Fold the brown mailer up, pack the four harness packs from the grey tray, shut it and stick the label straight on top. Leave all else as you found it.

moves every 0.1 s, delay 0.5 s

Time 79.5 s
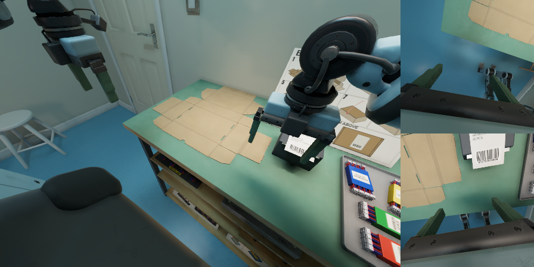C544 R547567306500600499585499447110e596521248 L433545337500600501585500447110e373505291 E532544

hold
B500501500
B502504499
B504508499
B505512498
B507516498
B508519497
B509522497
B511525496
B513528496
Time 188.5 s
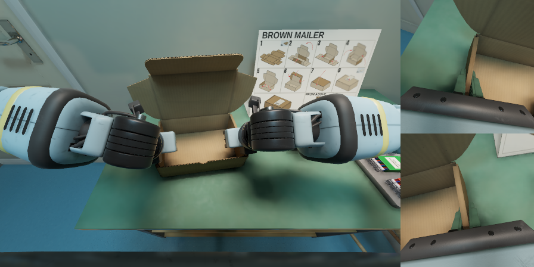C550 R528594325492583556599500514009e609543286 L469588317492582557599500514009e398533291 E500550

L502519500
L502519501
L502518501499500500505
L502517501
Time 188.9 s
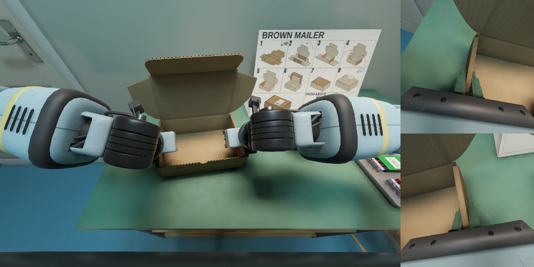C550 R528594325492583556599500514009e609544287 L469588317492582557599500514009e398533291 E500550

hold
hold
hold
hold
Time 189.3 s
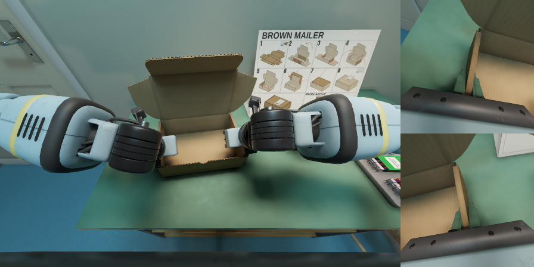C550 R528594325492583556599500514009e609544287 L469592317491582557599500515009e398536292 E500550

L501512502e503503502
Re499501501 L501508502
L501503502
L502501502
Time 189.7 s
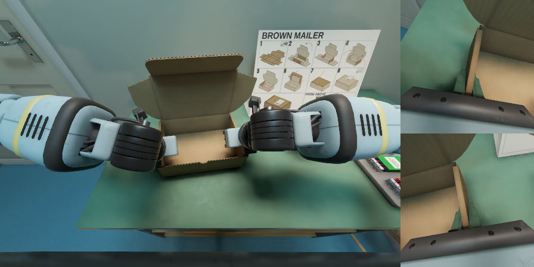C550 R528594325492583556599500514009e609544287 L469593317492583555599500515010e398536292 E500550

hold
hold
R498498501501500500510 L502496502502501499510
R498494501501500500521 L502491502502501499520
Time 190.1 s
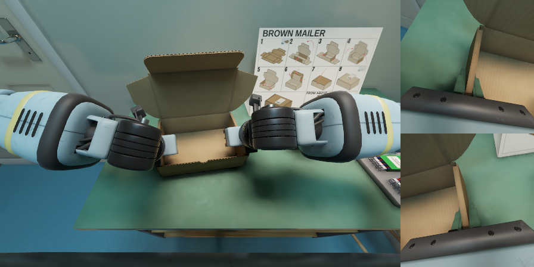C550 R528593325492583556599500514009e609542287 L469591316492583555599500515010e398534291 E500550

R498491501 L502489502
R500490500501500500515 L501489501501500500530
R500482500 L500481500501500499500
R500476500 L499475500
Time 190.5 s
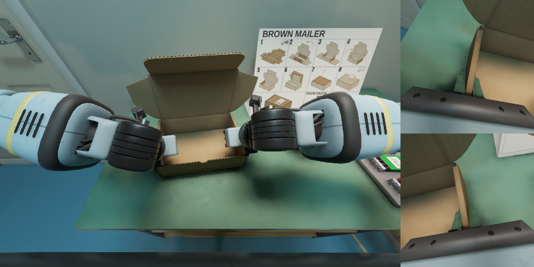C550 R528593325492583556599500514009e609542286 L469592316492583555599500515010e398534291 E500550

R500483500 L499483500
R500494500 L500495500
R501500501
hold
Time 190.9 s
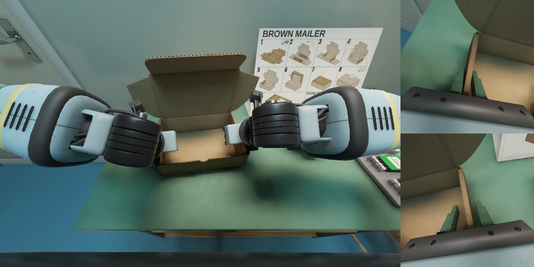C550 R528587324492582557599500514040e609540286 L470585316492582557599500514032e398531290 E500550

R502497500 L500497500
R509484500500498500500e511489492 L499481502500504500500
R519471500500496500503e519482484 L498466503500508500500
R531473496499494499500 L496466500500513500500
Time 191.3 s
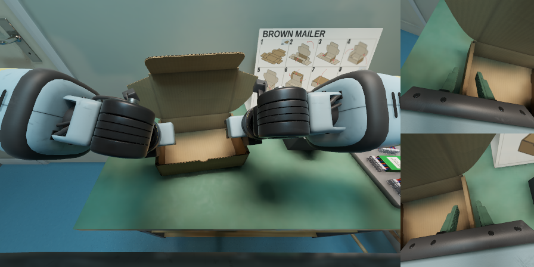C550 R528583325492582557599500514040e609537286 L469581316493582557599499514040e397529290 E500550

R540484491498492498500 L494473498500516500500
R545489489498490498500 L493477497500517500500e474491479
R545491488498489498500 L493479497501518500503
R545494487498488498500 L494479497501518500500
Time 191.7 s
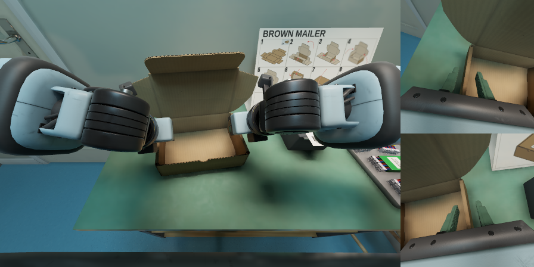C550 R532576325491582557599500517043e614533283 L469573317496582557600499508040e394525287 E500550

R545497485498486498504 L493478497500518499500
R545499484498484497500 L493478497500517499500
R544501483498483497500 L493479497500517500500
R544502483497482497500 L494480499500518500500
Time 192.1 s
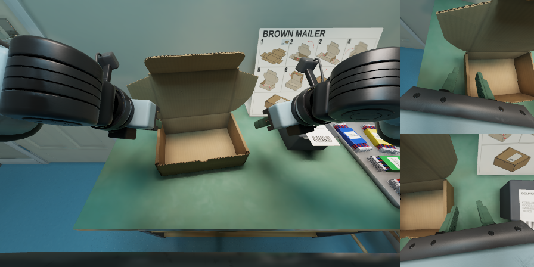C550 R551570320485584553595498531043e631533265 L466562316511582557598500482042e383521279 E500550

R545502482497482496500 L493481501500518500500
R545502482497482496500 L493483502500517500500
R544503482497482496504 L493485504500517500500
R545502482498482496500 L492487506500518500500e492503491
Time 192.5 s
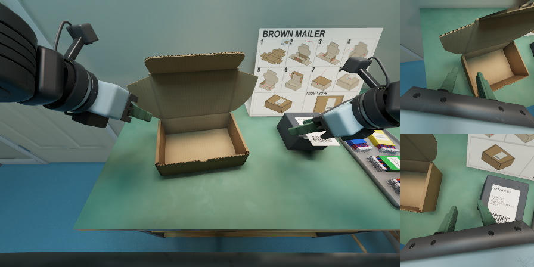C550 R568569314478586547587496549047e641536247 L464554314524581553591499460043e376522272 E500550

R545502482498481496500 L492488508500518499500
R545502482497481496500e501504481 L492490511501517499500
R545503482497482496503e501505486 L491493513501518500500
R545502482497482497500e499504488 L491495515500518500500
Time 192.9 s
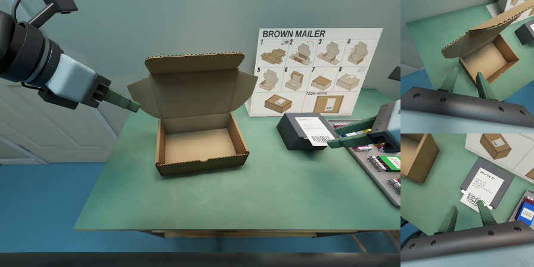C550 R588570306471589536571494571047e646538226 L461545315537581545577499437043e371523266 E500550

R545502482497482496500 L492495516500518500500
R545503482498482496500 L491496516500518500500
R545503483498481496503 L491496516501517500503
R546503483497482496500 L491496516501517500500
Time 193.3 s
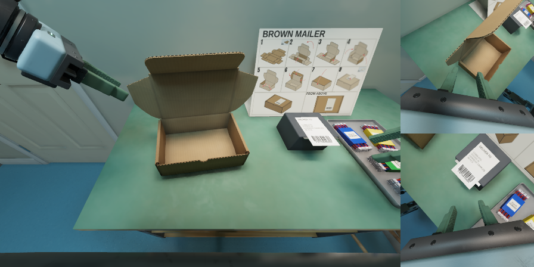C550 R610571297467592522545495589054e646540212 L456540319550581531554499416043e369526264 E500550

R545505484497483496500 L491496517501518500500e512498514
R541514488498486496500 L491496517500518500500
R535522493499490497500 L492496515500516500500
R521517497499494498500 L495498510501510500500
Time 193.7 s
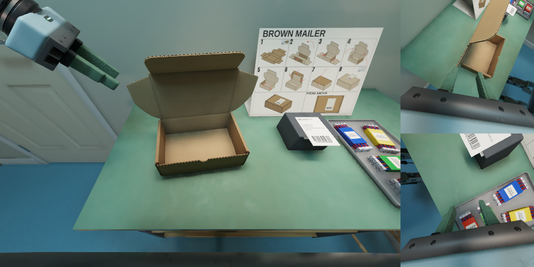C550 R628572290466593511522496597057e646540209 L453538325556581519533499406043e371527267 E500550

hold
L499500500500500501500
L500500499
hold
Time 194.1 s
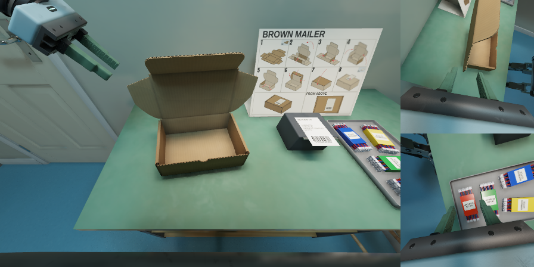C550 R646576284469595500499499600057e646540210 L449536333559580503506499400046e376527273 E500550

hold
R500500500
R499508500e501503499
R498523501500501500500e501505497
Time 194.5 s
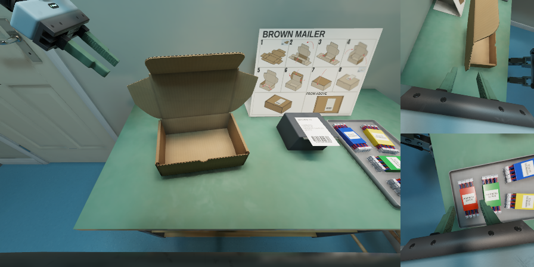C550 R650579283470595499495500600057e646540211 L448536334559581500501500400046e379527276 E500550

R497530501
R496526501500501500500
R495521500
R494519500
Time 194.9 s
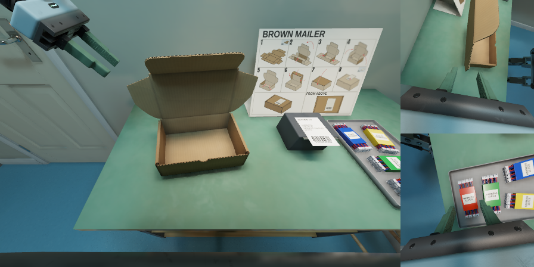C550 R650579283471596499495500600057e646540211 L448536334559581500501500400046e379527276 E500550

R496515500
R498507500
hold
hold
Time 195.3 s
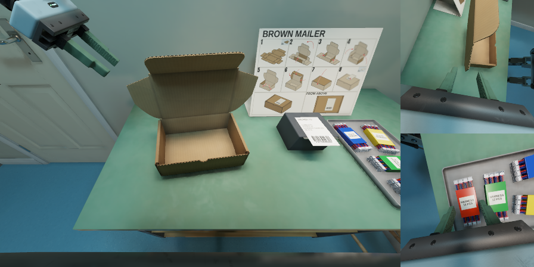C550 R648592284470596499497500600057e646541209 L448536334559581500501500400046e379527276 E500550

R500500500500500500484
hold
hold
hold
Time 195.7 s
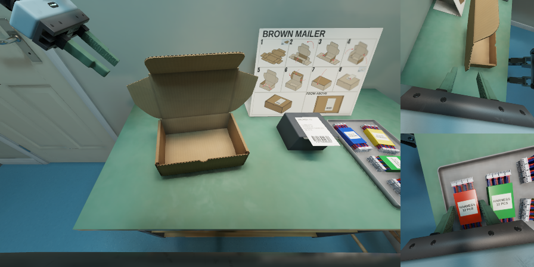C550 R646596283470596499497500600057e646541209 L448536334559581500501500400046e379527276 E500550

hold
R500500500500500500493
R500500500500500500504
hold
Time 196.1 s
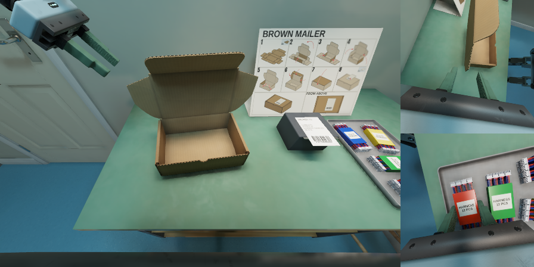C550 R646596283470596499497500600046e646541209 L448536334559581500501500400046e379527276 E500550

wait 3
R500476500
R496454501500502500500
R482454506500508500500
R467466512499515500500
R457479517499519501500
R452489519500522501500
R449494519500523501500
R448495520500523501500
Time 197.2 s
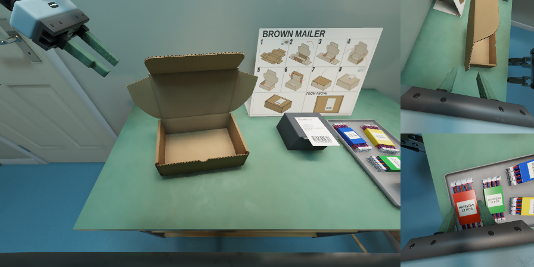C550 R645583284471596500500500600046e646540209 L448536334559581500501500400046e379527276 E500550

R449496520500523501500
R450496520500523500500
R450495520500524500500
R450495520500524501500
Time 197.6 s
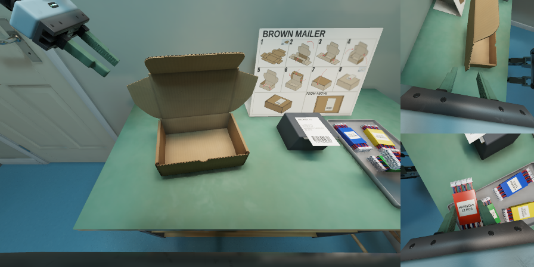C550 R626575292472596509530500595046e646539211 L448536334559581500501500400046e379527276 E500550

R450496520500523501500
R450496519499523501500
R450495519500523500500
R451495519500523500500
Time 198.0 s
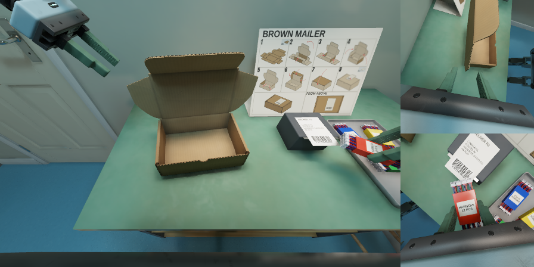C550 R603573301477596518561499579046e646539220 L448536334559581500501500400046e379527276 E500550

R450496518500522501500
R449496517500520500500
R448497513500517500500
R447498509500513500500
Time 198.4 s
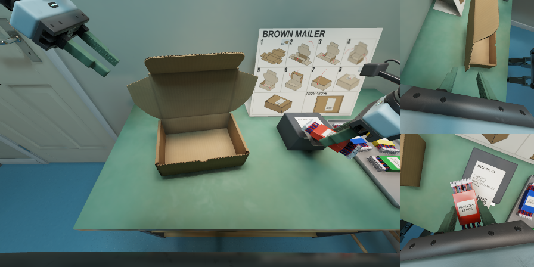C550 R578571310486596525587500550046e641538246 L448536334559581500501500400046e379527276 E500550

R446499503500508500500 L500500500
R446500499e462462527 Le501500500
R446500497501501501500e460461523
R446499496e457481524
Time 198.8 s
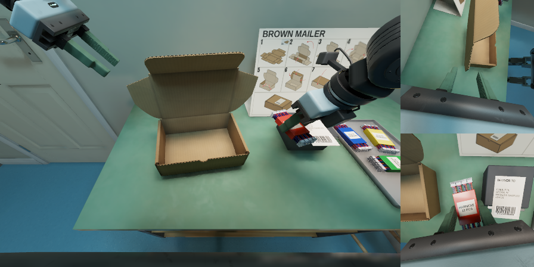C550 R556569318494596528598500522046e627536270 L448536334559581500501500400046e379527276 E500550

R445502496
R445501496500500500500
R446501495
R446502495e449495514
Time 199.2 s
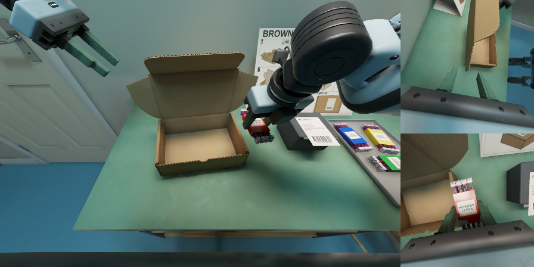C550 R535569318497596529599499514046e613529282 L448536334559581500501500400046e379527276 E500550

R450508496e453498510
R457513497e460503507
R475510498
hold
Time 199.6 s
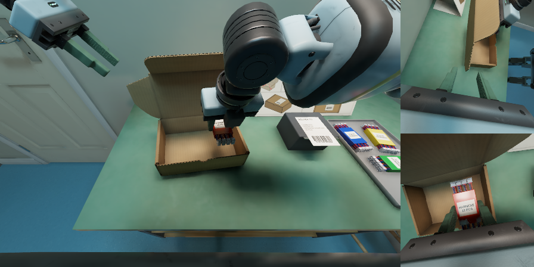C550 R511569316496596529599500514046e592523293 L448536334559581500501500400046e379527276 E500550

hold
R501500500
R500504501
R499521505
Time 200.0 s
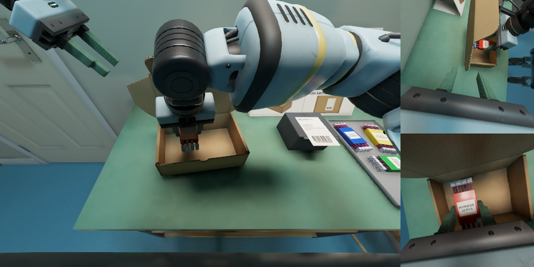C550 R490573314496596529599500514046e571522298 L448536334559581500501500400046e379527276 E500550

R499539508
R499541507
R498533505
R499526504e499511501
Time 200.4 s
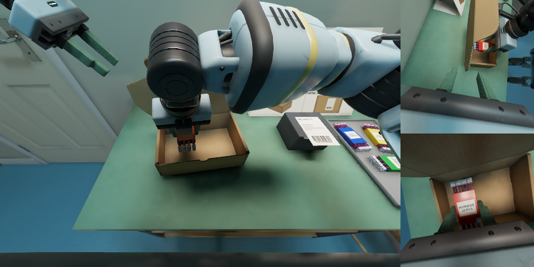C550 R490574315496595529599500514046e569523298 L448535334559581500501500400046e379527276 E500550

R500522503
R500513501
hold
R500500500
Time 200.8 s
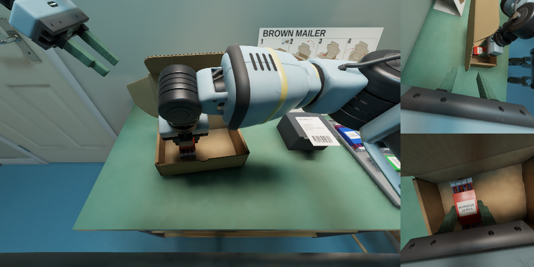C550 R489589317496596529599500514046e569533300 L448535334559581500501500400046e379527276 E500550

hold
R500500500499500500510
R500500500500500500504
R500499500500500500509
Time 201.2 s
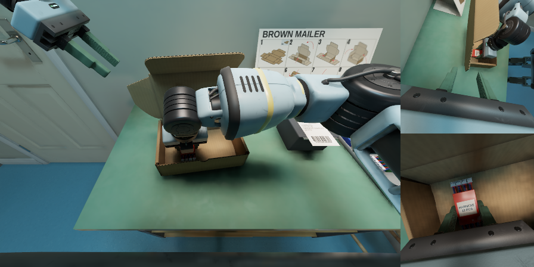C550 R489596318496595530599500514046e568536300 L448536334559581500501500400046e379527276 E500550

hold
R500495500
R501477497500499500500
R502457493500497500500
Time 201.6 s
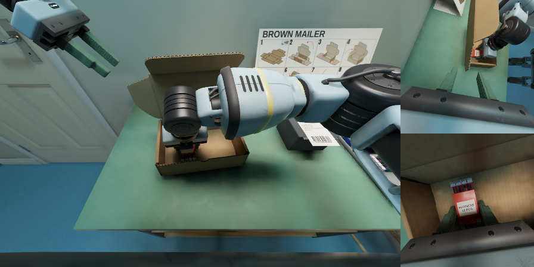C550 R489596318496596529599500514055e568536300 L448536334559581500501500400046e379527276 E500550

R509450493500495500500
R519455494500494500500e521474493
R533469498500491500500
R544483501500488500500
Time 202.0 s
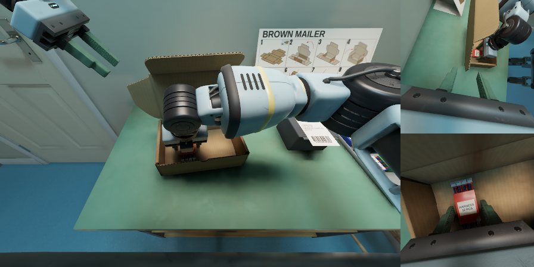C550 R489592318495596529599500515060e569534300 L448536334559581500501500400046e379527276 E500550

R551492504500487500500
R553497505500487500500
R552499504499487499500e551505477
R552499504499487499500
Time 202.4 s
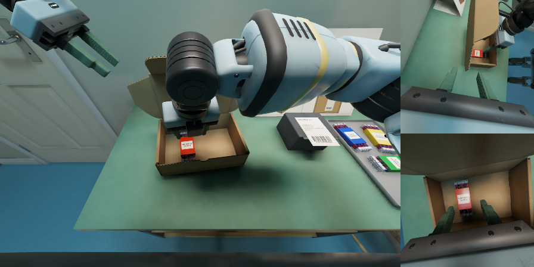C550 R498573316492595529597500525060e579524297 L448536334559581500501500400046e379527276 E500550

R551498504500487500500
R552499504500487500500
R552498504500487499500
R551498503500487499500e536505465
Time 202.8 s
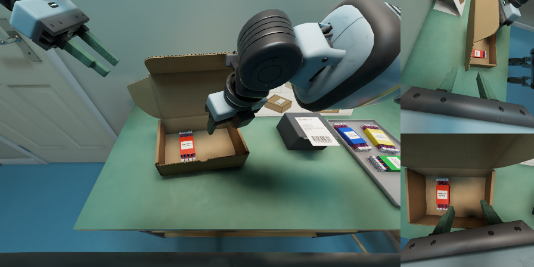C550 R517571317487595527591501541060e597526292 L448536334559581500501500400046e379527276 E500550

R552499500500487500500
R552500496500487500500
R552502493500487500500
R551502491500487500500
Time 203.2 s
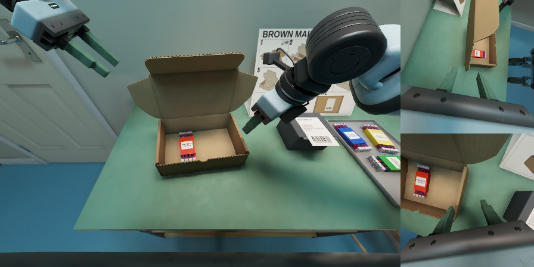C550 R540570319482595524581501559060e618530278 L448536334559581500501500400046e379527276 E500550

R551502490500487499500
R552502490500487499500
R551502490500487500500
R551503489500487500500
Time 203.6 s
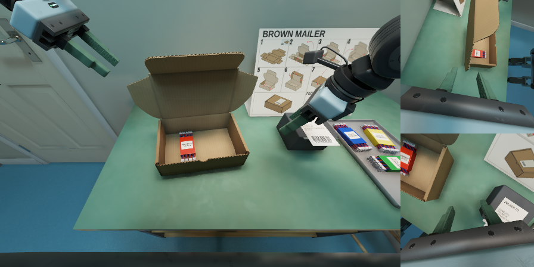C550 R563570318478595520568500573060e633533262 L448536334559581500501500400046e379527276 E500550

R551502489500487499500
R552502490500487499500
R551502490500488500500
R551503490500488500497
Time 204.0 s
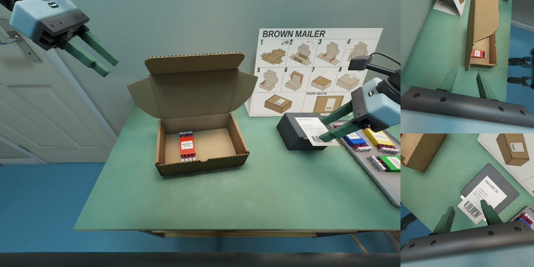C550 R586571314474595515552500585060e641537245 L448536334559581500501500400046e379527276 E500550

R552503489501487499500
R552502489501487499500
R551503490500487499500
R551505491500487500500
